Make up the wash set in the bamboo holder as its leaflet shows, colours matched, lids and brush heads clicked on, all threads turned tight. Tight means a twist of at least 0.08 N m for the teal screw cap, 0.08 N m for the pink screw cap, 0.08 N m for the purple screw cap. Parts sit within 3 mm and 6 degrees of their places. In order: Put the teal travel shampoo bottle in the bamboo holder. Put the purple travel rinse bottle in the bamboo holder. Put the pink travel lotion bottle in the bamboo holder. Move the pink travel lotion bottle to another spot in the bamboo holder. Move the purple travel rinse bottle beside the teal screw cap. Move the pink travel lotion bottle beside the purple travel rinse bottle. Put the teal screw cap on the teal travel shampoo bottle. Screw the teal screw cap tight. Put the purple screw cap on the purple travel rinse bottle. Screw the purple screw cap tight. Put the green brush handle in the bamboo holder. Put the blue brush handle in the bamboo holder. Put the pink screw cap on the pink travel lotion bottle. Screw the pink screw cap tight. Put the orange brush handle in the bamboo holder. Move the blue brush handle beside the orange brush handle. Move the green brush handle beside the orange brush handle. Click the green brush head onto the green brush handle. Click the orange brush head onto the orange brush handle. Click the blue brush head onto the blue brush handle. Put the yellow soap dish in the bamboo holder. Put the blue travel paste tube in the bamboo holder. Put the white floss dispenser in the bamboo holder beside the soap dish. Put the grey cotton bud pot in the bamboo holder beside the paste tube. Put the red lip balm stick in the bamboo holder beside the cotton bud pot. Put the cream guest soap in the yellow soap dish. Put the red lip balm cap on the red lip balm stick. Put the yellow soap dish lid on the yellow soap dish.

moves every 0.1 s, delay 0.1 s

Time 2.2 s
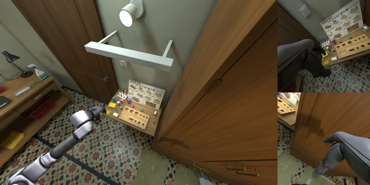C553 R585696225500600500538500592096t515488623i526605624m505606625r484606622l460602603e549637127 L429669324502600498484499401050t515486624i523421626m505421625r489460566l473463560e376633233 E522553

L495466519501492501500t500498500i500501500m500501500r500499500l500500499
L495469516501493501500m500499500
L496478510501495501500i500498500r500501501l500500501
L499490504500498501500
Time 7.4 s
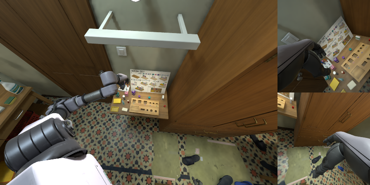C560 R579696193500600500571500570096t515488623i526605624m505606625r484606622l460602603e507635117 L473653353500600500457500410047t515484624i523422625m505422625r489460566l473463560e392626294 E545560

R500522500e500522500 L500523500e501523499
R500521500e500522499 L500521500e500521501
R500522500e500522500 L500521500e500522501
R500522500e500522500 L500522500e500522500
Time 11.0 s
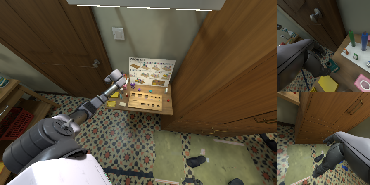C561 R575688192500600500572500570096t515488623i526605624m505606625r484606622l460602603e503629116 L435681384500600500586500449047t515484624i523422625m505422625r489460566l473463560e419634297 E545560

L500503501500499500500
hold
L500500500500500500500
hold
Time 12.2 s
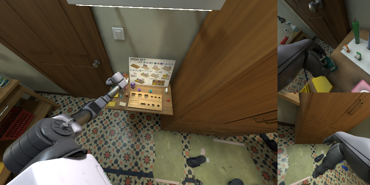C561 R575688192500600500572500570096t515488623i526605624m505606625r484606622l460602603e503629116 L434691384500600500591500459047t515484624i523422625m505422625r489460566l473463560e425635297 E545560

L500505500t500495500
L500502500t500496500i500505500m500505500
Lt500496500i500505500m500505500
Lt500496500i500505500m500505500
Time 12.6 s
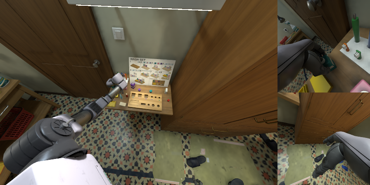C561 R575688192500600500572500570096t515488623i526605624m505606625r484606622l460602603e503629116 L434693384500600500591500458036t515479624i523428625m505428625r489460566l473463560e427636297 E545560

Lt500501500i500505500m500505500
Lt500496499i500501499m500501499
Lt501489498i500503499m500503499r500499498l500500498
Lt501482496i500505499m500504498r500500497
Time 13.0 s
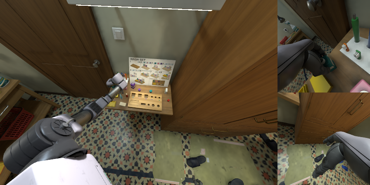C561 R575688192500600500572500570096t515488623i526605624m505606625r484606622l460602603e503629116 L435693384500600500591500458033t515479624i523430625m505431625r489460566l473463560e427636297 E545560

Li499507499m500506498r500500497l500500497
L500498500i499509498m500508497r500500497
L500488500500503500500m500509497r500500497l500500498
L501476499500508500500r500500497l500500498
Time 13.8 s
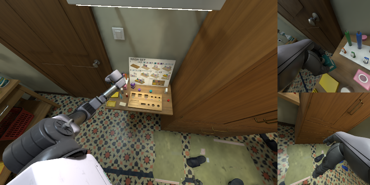C561 R575688192500600500572500570096t515488623i526605624m505606625r484606622l460602603e503629116 L438676382500600501578501437031t515477624i523430625m505431625r489460559l473463554e417634296 E545560

L549471480499529500500
L556482478499529500500r500499499l500499498
L559494477499529499500
L558502477500529499500
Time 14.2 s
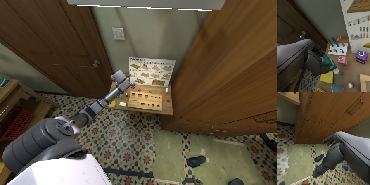C561 R575688192500600500572500570096t515488623i526605624m505606625r484606622l460602603e503629116 L459665374499600500546500411031t515477624i523430625m505431625r488458556l473461552e419638291 E545560

L556511477500528499500
L553520478500528499500
L542530483500526499500
L527536489500522500500
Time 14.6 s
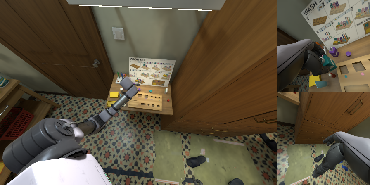C561 R575688192500600500572500570096t515488623i526605624m505606625r484606622l460602603e503629116 L481670364500600500508500400031t515477624i523430625m505431625r488458556l472461551e433645279 E545560

L514534494500517500500
L505526497500510499500
L500516500500505499500
L499508500
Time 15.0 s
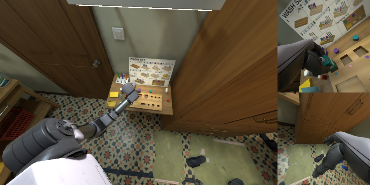C561 R575688192500600500572500570096t515488623i526605624m505606625r484606622l460602603e503629116 L487683362499600500487500401031t515477624i523430625m505431625r488458556l472461551e435647273 E545560

hold
hold
hold
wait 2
L500501500
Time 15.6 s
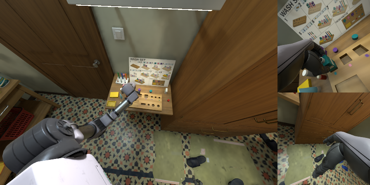C561 R575688192500600500572500570096t515488623i526605624m505606625r484606622l460602603e503629116 L486684362500600500486500401031t515477624i523430625m505431625r488458556l472461551e434647273 E545560

L499503500
L499505500
L499506500500500499500
L500506500
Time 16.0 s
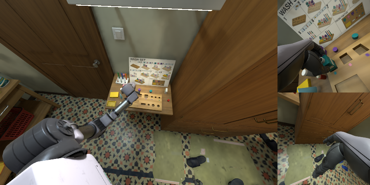C561 R575688192500600500572500570096t515488623i526605624m505606625r484606622l460602603e503629116 L486685362500600500486500401031t515477624i523430625m505431625r488458556l472461551e434647273 E545560

L500506500
L500506500
L501506500
L500505500
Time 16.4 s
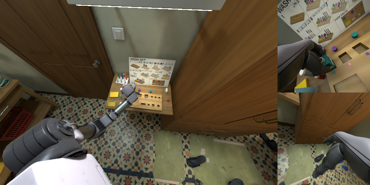C561 R575688192500600500572500570096t515488623i526605624m505606625r484606622l460602603e503629116 L486688362501600500486500401031t515477624i522431625m505431625r488458556l472461551e434647272 E545560

L500505500
L500505500
L500506500
L500505500
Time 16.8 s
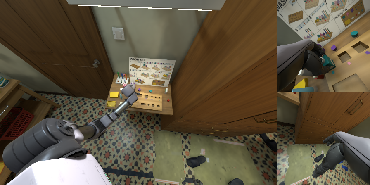C561 R575688192500600500572500570096t515488623i526605624m505606625r484606622l460602603e503629116 L486690362500600500486500401031t515477624i522431625m505431625r488458556l472461551e434647272 E545560

L500505500
L500504501
L500503500
hold
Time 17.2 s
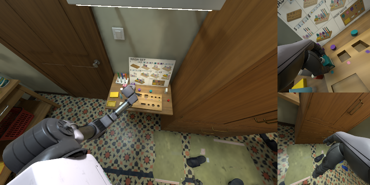C561 R575688192500600500572500570096t515488623i526605624m505606625r484606622l460602603e503629116 L486691362501600500486500401031t515477624i522431625m505431625r488458556l472461551e434647272 E545560

hold
Lt501488497i500505499m500505498r500499500l500499500
Lt500496500i500502500m500502500
Lt500501500i500499500m500499500r500501500l500501500
Lr500501500l500501500
Li500499500m500499500
Lt500501500i500499500m500499500
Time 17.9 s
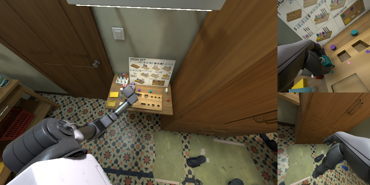C561 R575688192500600500572500570096t515488623i526605624m505606625r484606622l460602603e503629116 L486692362501600500486500401035t515479625i523430625m505430625r488458556l473461551e434647271 E545560

Lt500503500i500497500m500497500
Lt500505500i500495500m500494500r500501503l500501502
Lt500503500m500495500r500501505l500501505
Lt500501500r500502506l500500506
L500498501t500499500r500501506l500501505
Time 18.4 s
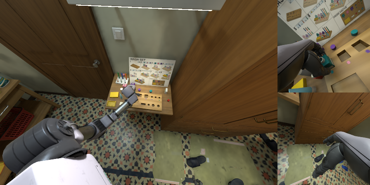C561 R575688192500600500572500570096t515488623i526605624m505606625r484606622l460602603e503629116 L486692362501600500486500401043t515483625i523425625m505425625r488459559l473462553e434647271 E545560

L500487501
L500475502500498500500t500501500i500498500m500499500r500499503l500500502
L499469509500487501500m500498500l500500501
L499469518500475501500r500500501
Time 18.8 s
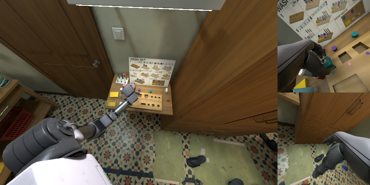C561 R575688192500600500572500570096t515488623i526605624m505606625r484606622l460602603e503629116 L486687362501600500487500401044t515483624i523424625m505424625r489460565l473463559e434647272 E545560

L499479527500467500500t500501500
L498489534500462500500
L496496537499460501500
L497498538500459501500
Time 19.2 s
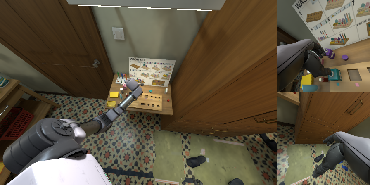C561 R575688192500600500572500570096t515488623i526605624m505606625r484606622l460602603e503629116 L485678372501600500529500404047t515484624i523422625m505422625r489460566l473463559e445644282 E545560

L498501536500462501500
L498504531500466501500
L498508521500475501500
L499510512500484501500
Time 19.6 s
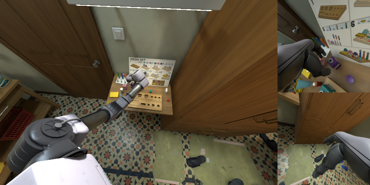C561 R575688192500600500572500570096t515488623i526605624m505606625r484606622l460602603e503629116 L484678386501600499574499432047t515484624i523422625m505422625r489460566l473463559e462631298 E545560

L499509505500491501500
L500505502
hold
hold
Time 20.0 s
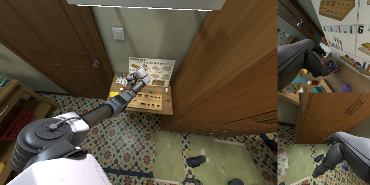C561 R575688192500600500572500570096t515488623i526605624m505606625r484606622l460602603e503629116 L484681390500600499583500445047t515484624i523422625m505422625r489460566l473463559e468625303 E545560

hold
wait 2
L499507499501500500500
L499514499
L499520498
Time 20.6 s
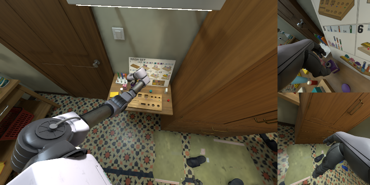C561 R575688192500600500572500570096t515488623i526605624m505606625r484606622l460602603e503629116 L484682390500600500583500445047t515484624i523422625m505422625r489460566l473463559e468625303 E545560

L500520500
L500519500
L500515500t500498500i500502500m500502500
L500510500t500495500i500505500m500505500
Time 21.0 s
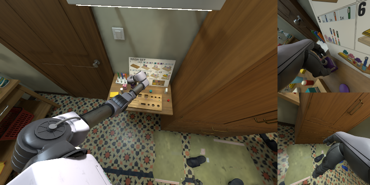C561 R575688192500600500572500570096t515488623i526605624m505606625r484606622l460602603e503629116 L484690390500600500583500445047t515484624i523422625m505422625r489460566l473463559e469624304 E545560

L500505500t500495500m500505500
Lt500495500i500505500m500505500
Lt500496500i500505500m500505500
Lt500496500i500505500m500505500
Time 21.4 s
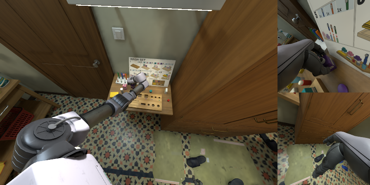C561 R575688192500600500572500570096t515488623i526605624m505606625r484606622l460602603e503629116 L484693389500600500583501445037t515479625i523428625m505427625r489460566l473463559e470623304 E545560

Lt500501500i500499500m500505500
Lt501495499i500501500m500502499
Lt501488497i500504499m500503498r500500498l500499498
Lt501482496i499508498m500506497r500500497l500500497
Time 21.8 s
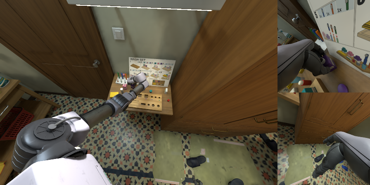C561 R575688192500600500572500570096t515488623i526605624m505606625r484606622l460602603e503629116 L484693389500600500583500445034t515479625i523429625m505431626r489460566l473463559e470623304 E545560

Lr500500497
L500498501500501499500i499508498m500508497r500500497l500500498
L500489501500504499500m500508498r500500497l500500498
L502479500500510500500r500500497l500500498
